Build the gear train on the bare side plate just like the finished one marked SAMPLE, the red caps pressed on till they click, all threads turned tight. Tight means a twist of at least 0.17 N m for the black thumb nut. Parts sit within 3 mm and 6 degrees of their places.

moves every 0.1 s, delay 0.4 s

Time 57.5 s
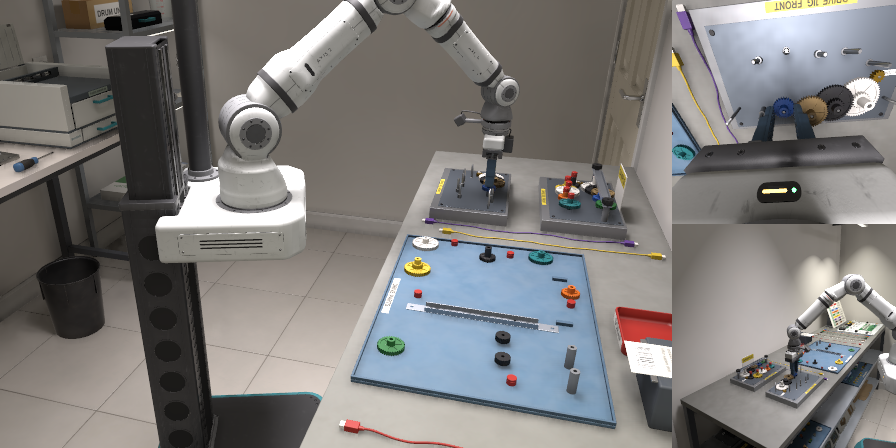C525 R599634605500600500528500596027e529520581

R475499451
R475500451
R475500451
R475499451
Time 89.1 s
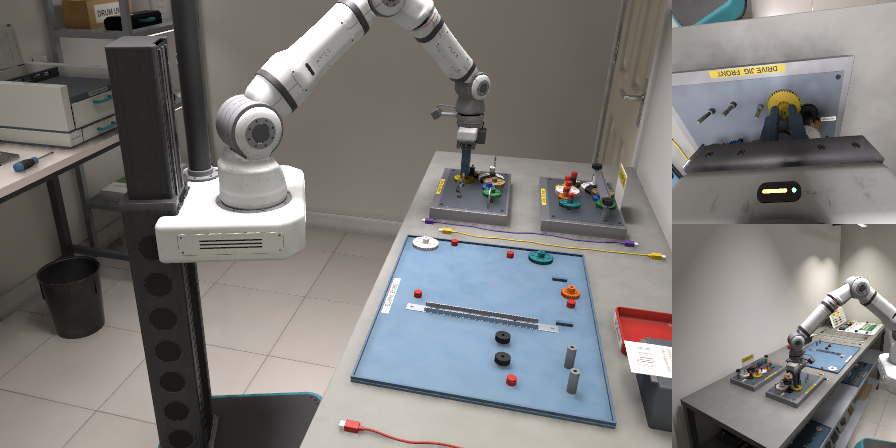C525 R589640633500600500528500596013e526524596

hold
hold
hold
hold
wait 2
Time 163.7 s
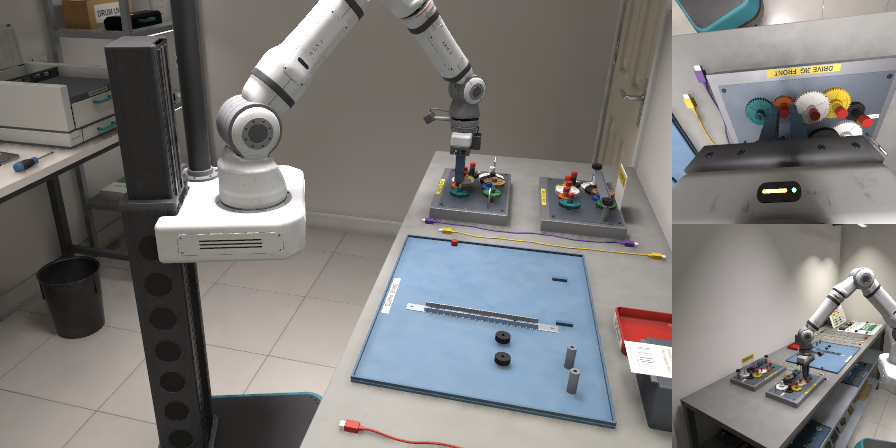C525 R582637614500600500528500596014e521514586

hold
R499499500
hold
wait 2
R500500500
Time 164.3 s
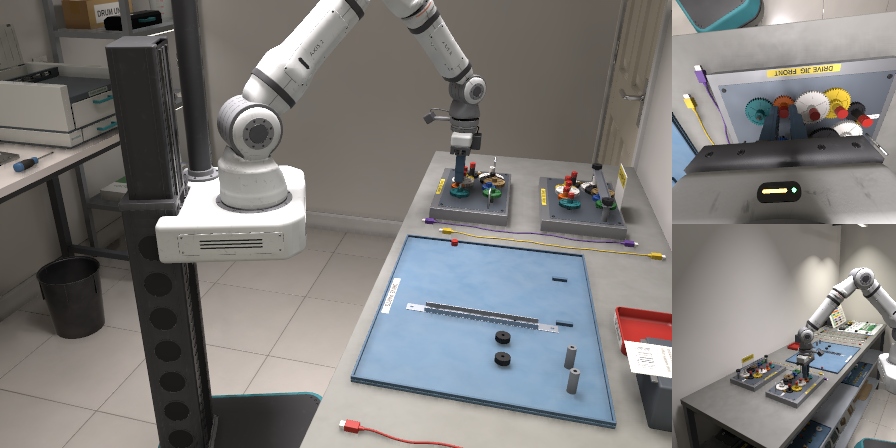C525 R582637614500600500528500596013e521514586

hold
hold
hold
R500500500500500500514
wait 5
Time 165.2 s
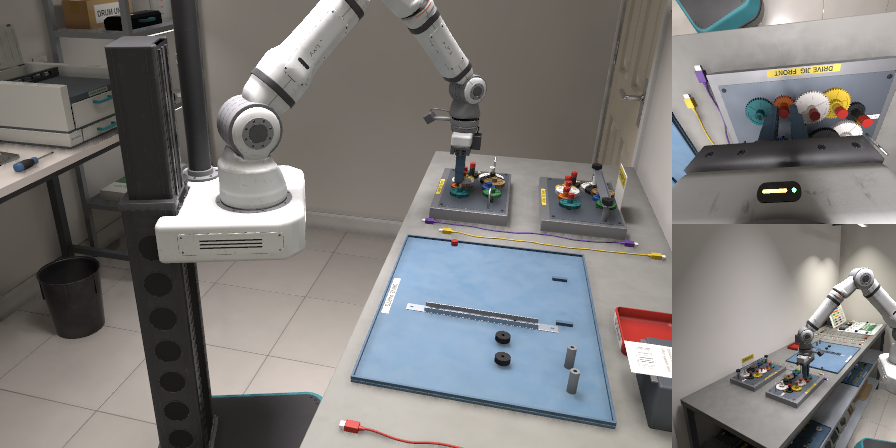C525 R582637614500600500528500596024e521514586

R499490499
R498480496
R496477484
R494481470
R492489459
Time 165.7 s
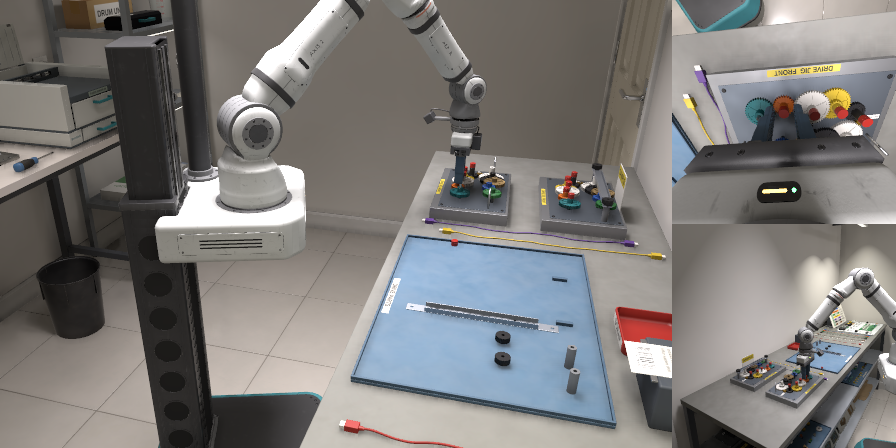C525 R582636614500600500528500596027e521513585

R490496454
R489500452
R490500451
R490500451
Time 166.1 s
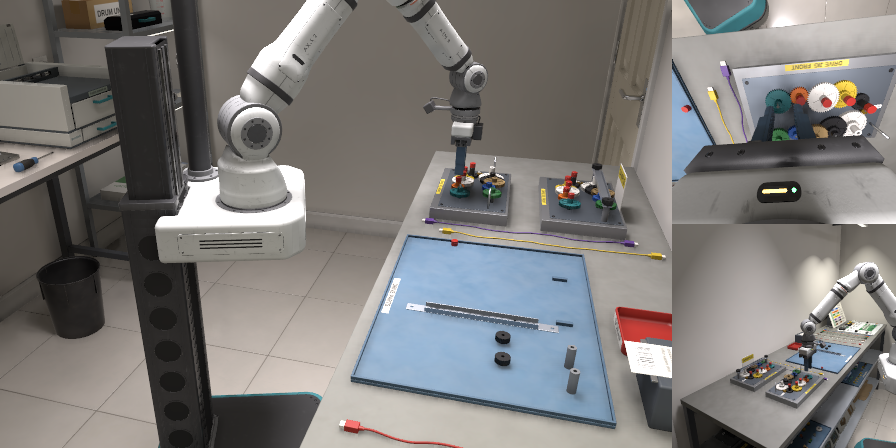C525 R580628602500600500528500596027e515507578

R490501451
R490503451
R490507452
R490512454
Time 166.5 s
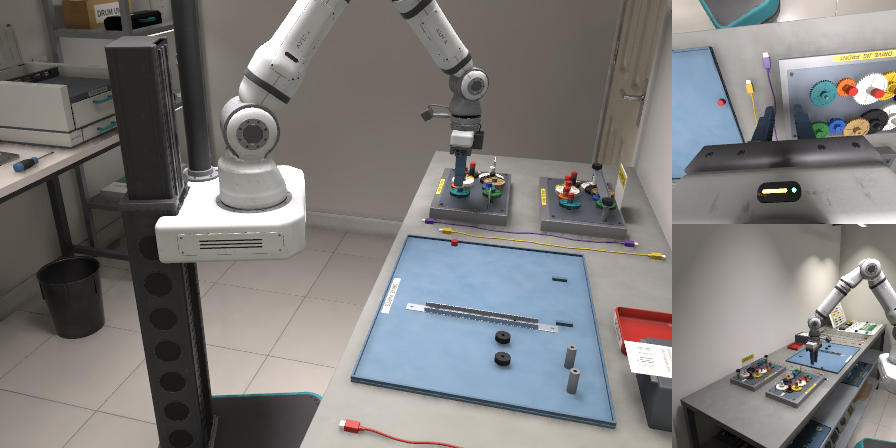C525 R575628580500600501528500596027e512502567

R491518459
R493523471
R497524483
R499520493
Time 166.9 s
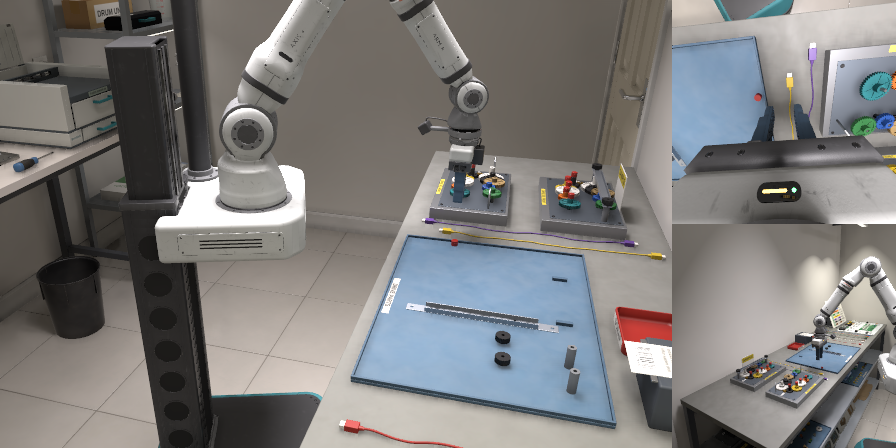C525 R571632559500600500528500596027e512501558

R499514498
R499507500
hold
hold
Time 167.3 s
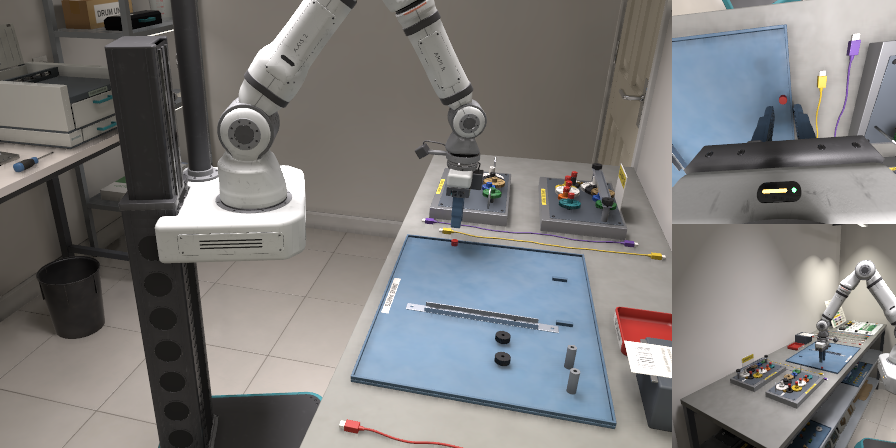C525 R569641550500600500528500596027e518505553

hold
R500505500
R500511500
R501514500
R500514500
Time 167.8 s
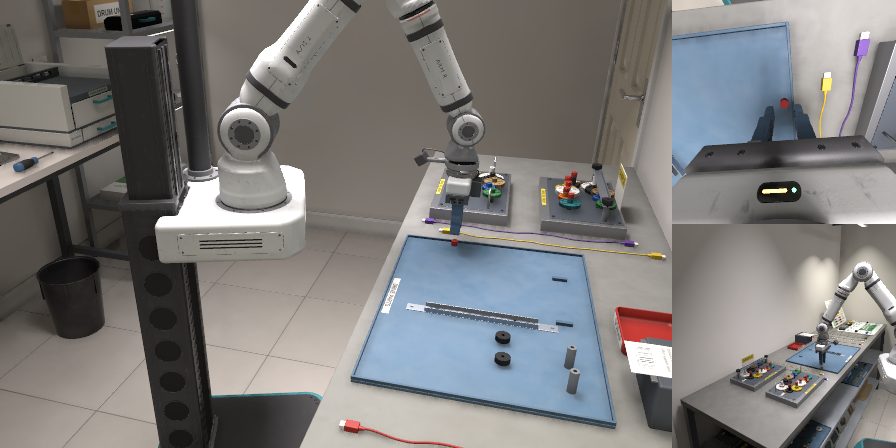C525 R569643550500600500528500596027e519506553

R500510500
R500505500
hold
hold
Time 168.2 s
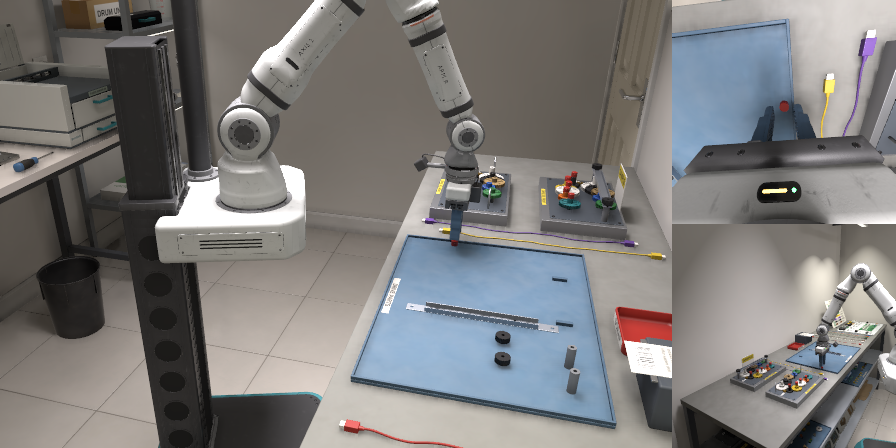C525 R569648550500600500528500596027e523510553

R499500500500500500472
hold
hold
R500499500
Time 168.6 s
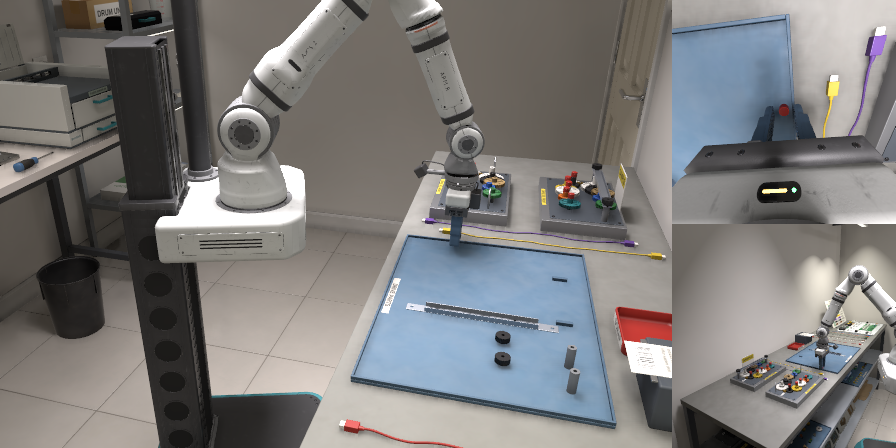C525 R569650550500600500528500596027e524510553

hold
hold
hold
hold
R500489500
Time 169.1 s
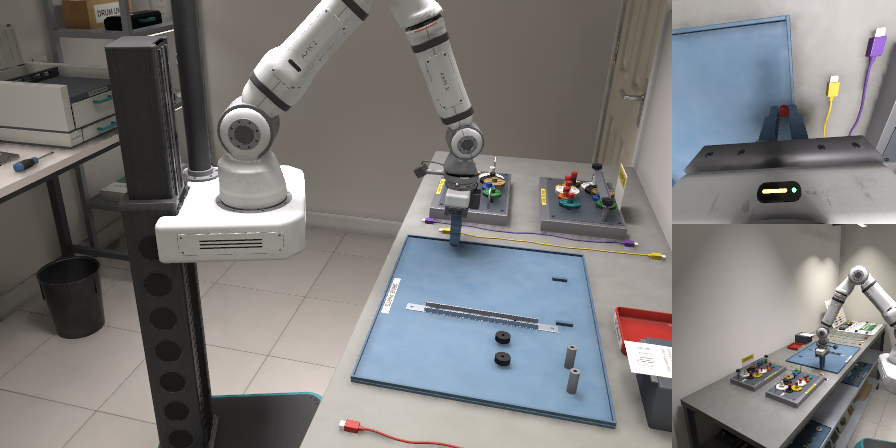C525 R569650550500600500528500596014e524510553

R500476501
R501463505
R503457511
R506461525
R508471539
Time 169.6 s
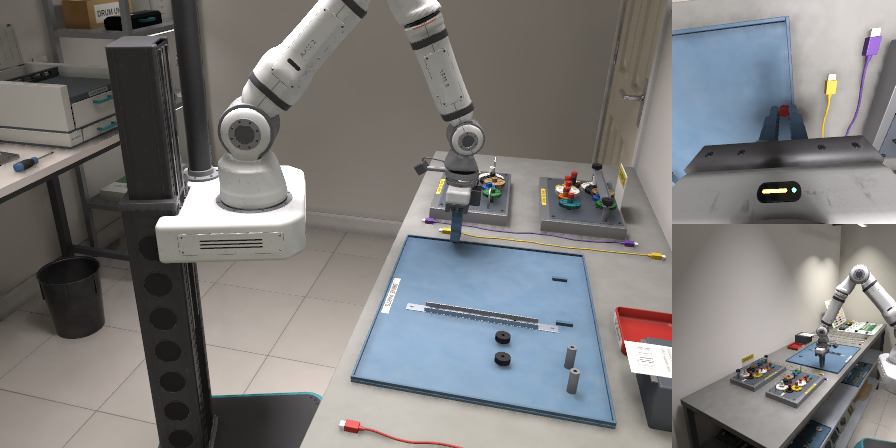C525 R569645551500600500528500596014e520507553

R511482548
R512491551
R513496552
R513499553
